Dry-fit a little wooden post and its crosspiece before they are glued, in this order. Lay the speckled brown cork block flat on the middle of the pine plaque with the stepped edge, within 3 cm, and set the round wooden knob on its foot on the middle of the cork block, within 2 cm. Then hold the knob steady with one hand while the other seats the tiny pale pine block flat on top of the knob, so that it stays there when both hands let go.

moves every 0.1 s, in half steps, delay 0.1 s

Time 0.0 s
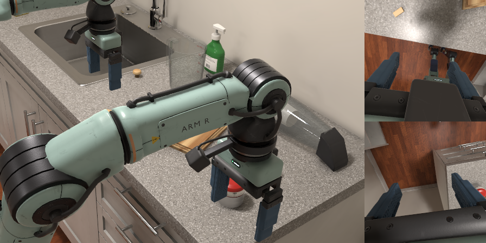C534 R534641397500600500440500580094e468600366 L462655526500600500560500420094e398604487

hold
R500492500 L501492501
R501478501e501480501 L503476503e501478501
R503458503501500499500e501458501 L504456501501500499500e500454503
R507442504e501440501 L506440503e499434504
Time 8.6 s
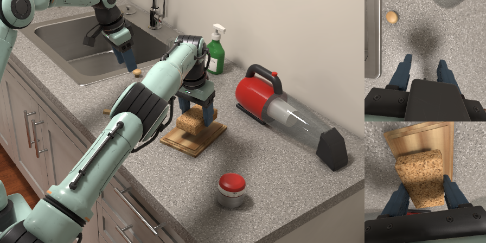C534 R522685532514597521417500556061e490627448 L471676586529594518555499417050e415609515

L519562612514504483500
L518552596511502486500
L513542575508502489500
L509524545
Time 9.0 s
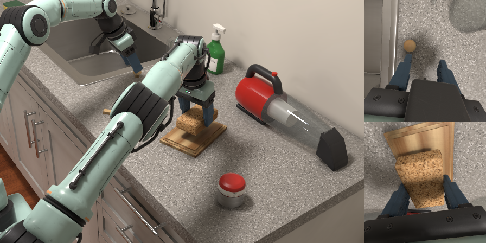C534 R522685532514597521417500556061e490627448 L474686604537590523553500415050e419625525

hold
hold
L501500501501500499500
hold
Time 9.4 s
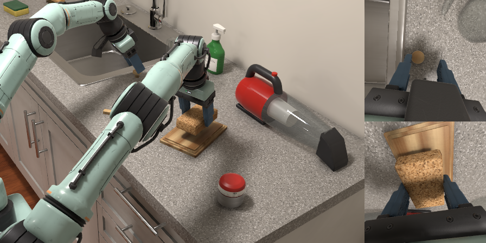C534 R522685532514597521417500556061e490627448 L475688608539589525553500415050e420629527

L500500500
hold
hold
R500522500
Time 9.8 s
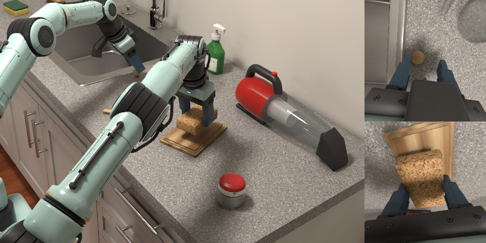C534 R522685532514597521417500556061e490627448 L475688608540588525553500415050e419628527

R500540500
R500546500
R500534500
R500518500
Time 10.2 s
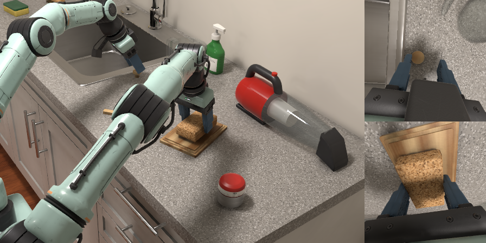C534 R522691532514597521417500556061e491628448 L475688608540588525553500415050e419628527

hold
R500502500
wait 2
R500502500500498500521
hold
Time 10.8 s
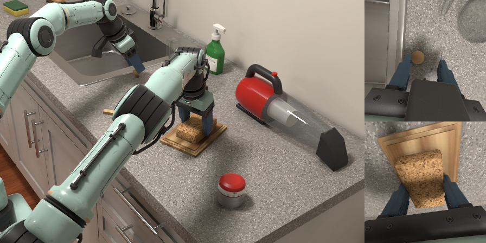C534 R522692532515597522417500556061e491628448 L475688608540588525553500415050e419628527

hold
hold
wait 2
R494468494 L500520508
R493440487500502500500 L500538517
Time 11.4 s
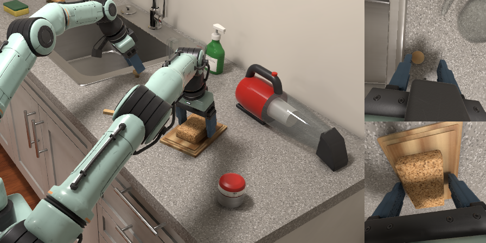C534 R522692532514597521417500556082e491628448 L475688609540588525553500415050e419629527

R493424482503508506500 L506548520
R498434479506514511495 L509540517
R504454482509522520500 L510526510
R507472484512530525497 L507512504500498500472
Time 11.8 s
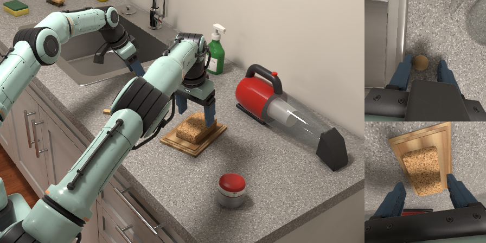C534 R522680529511597524421494561077e492621443 L476696611540588525553500415050e422637529

R507486487513534530500
R508490489513534530497 L500500500500500500500
R508492489514534528500e532496467
R511494489514534528497e534494466
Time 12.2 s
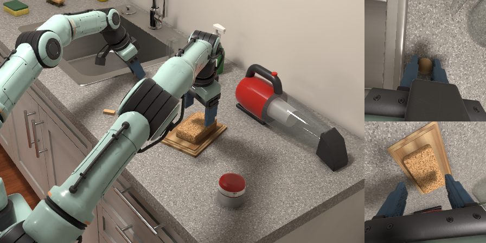C534 R523678527499595530438476575071e496620439 L477696612540588525553500415028e422637529

R511494489514534528500 L500500500500500500491
R511492489513534530497
R511492489513534530500
R511494489512532531497
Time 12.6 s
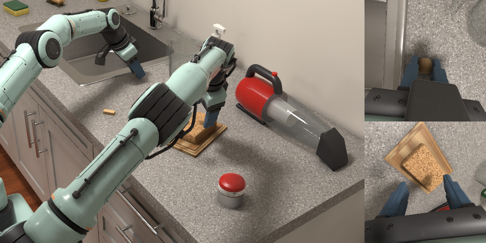C534 R525676524490592539460461583065e501619433 L477696612540588525553500415028e422637529

R511492489510532532500
R510492487507530535497
R513492487505530535500
R513492487505528535497
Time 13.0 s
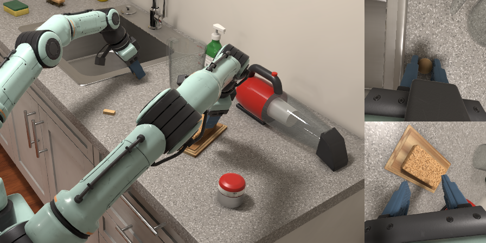C534 R527675522480586546485451586059e505619428 L477696612540588525553500415028e422637529

R513492487503528537500
R510492487505528538497
R510492487503530537500
R513492487505530535497
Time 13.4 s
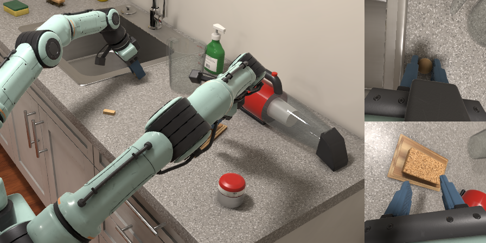C534 R529674520470580552512449585053e509621424 L477696612540588525553500415028e422637529

R513490487505528535500
R513490487503528537500
R513492487502526538500
R513492487500524540500
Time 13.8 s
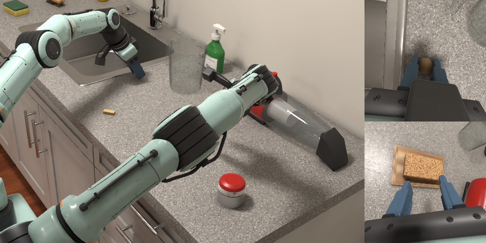C534 R531672518464571560537452580050e512622420 L477696612540588525553500415028e422637529

R511492489499522541500
R513490487498520542500
R511490486495520542500
R511490486495520542500
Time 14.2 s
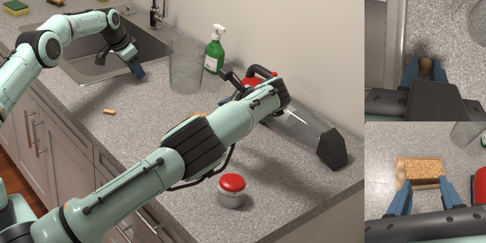C534 R533670516455562564558466574050e516625418 L477696612540588525553500415028e422637529

R511490486495520542500
R513490487498520542500
R513490487498518542500
R513490487496518541500
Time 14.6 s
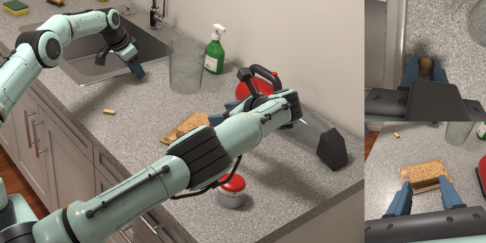C534 R535669513448551569573484567050e518629416 L477696612540588525553500415028e422637529

R511492489496516535500
R510492493497514528500
hold
hold
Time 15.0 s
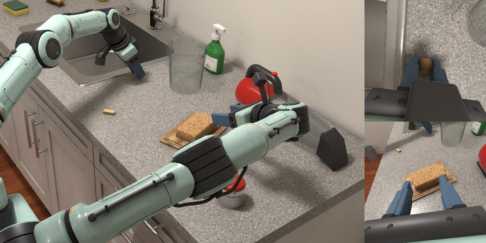C534 R537667512446543572580499560050e520631413 L477696612540588525553500415028e422637529

R500500500
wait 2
L491470494
L489444486
L502428458500508500500
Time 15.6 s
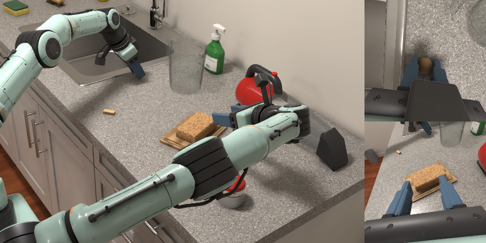C534 R537667512445542572580500560050e520631413 L476694611540588525553500415028e421634528

L526438428500516500500
L551454402500524500500
L565468390500528500500
L571476385500530500500
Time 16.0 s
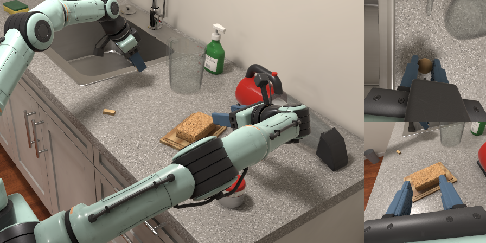C534 R537667512445542572580500560050e520631413 L481684599542588521545500411028e419619522

L571480385500530500500
L571480385499530501500
L571480385499528501500
L572480386500528500500
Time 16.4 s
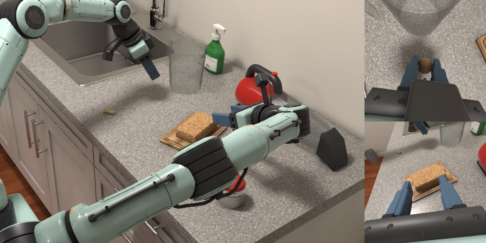C534 R537667512445542572580500560050e520631413 L493680579545588514528500404028e419610515

L572480386500530500500
L571480385500530500500
L571480385499530501500
L571480385499530499500
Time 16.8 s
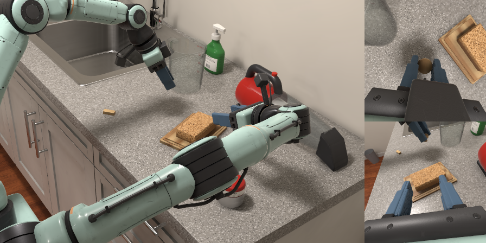C534 R537667512445542572580500560050e520631413 L506677559546588506511501401028e422606510

L571480385499530499500
L568488388500530500500
L565496393500528500500
L547520423500520500500
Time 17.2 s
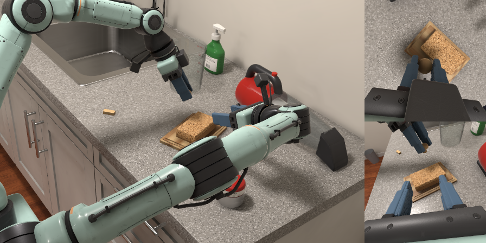C534 R537667512446542572580500560050e520631413 L518674539547588497493500400028e427605506

L528540454
L511538483
hold
hold
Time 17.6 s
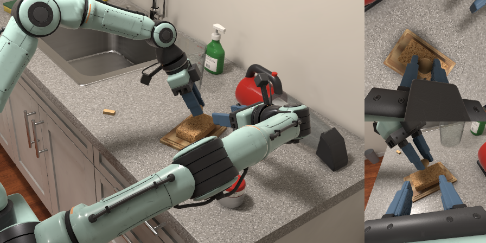C534 R537667512446542572580500560050e520631413 L523679531547588494486500401028e430606506

hold
L500516500
L499530501
L497536500
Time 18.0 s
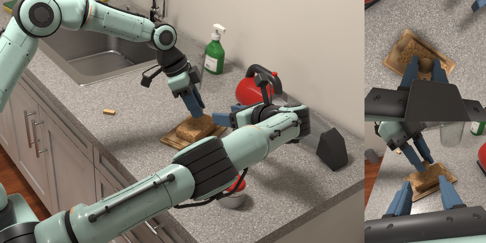C534 R537667512446542572580500560050e520631413 L523680531547588494486500401028e430607506

L500526500
hold
L500506500
hold
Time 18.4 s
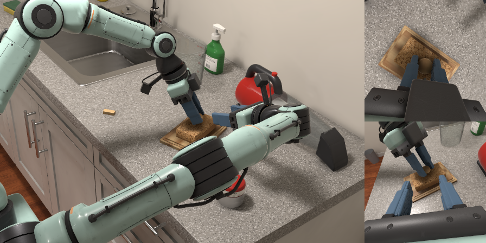C534 R537667512446542572580500560050e520631413 L523685531547588494486500401028e431608507

hold
hold
L500500500500500500518
hold
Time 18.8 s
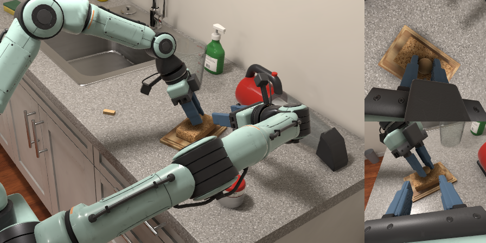C534 R537667512446542572580500560050e520631413 L523685531547588494486500401039e431608507

hold
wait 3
L487470502
R497502503 L468444505
R487512516 L435432518500502500500
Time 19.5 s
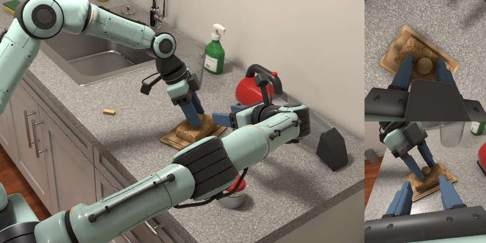C534 R537667512445542572580500560050e520631413 L522683531547588494486500401046e428606506

R473528533 L407448529499504501495
R461544551 L386478542499504501500
R453552563 L377504545500506500497
R458548557 L375520548500506500500
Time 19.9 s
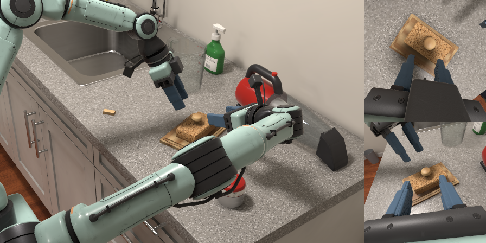C534 R532672518445542572580500560050e519634418 L506675536546588493485500401038e415600506

R466538546 L372524548500506500497
R480522526 L372524551500506500500
R490510513 L373524549500506500500
L372524551499506501500
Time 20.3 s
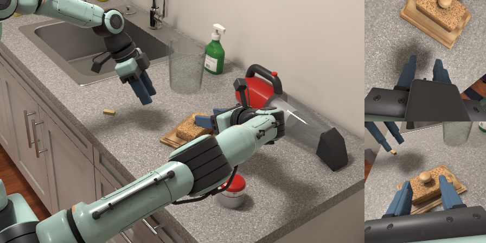C534 R527678525445542572580500560050e519636422 L484679545547588491481500402035e403597505

L373524549499506501500
L373528549500506500500
L384534546500506500500
L424546532
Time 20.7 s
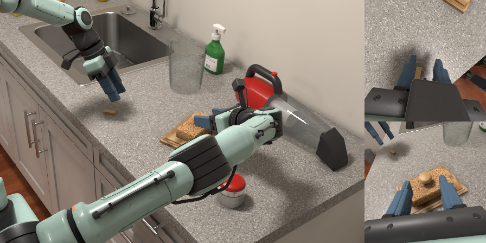C534 R527679525445542572580500560050e519636422 L462683554546588489478500403035e395597506

L468554516
L497542503
hold
L501506499
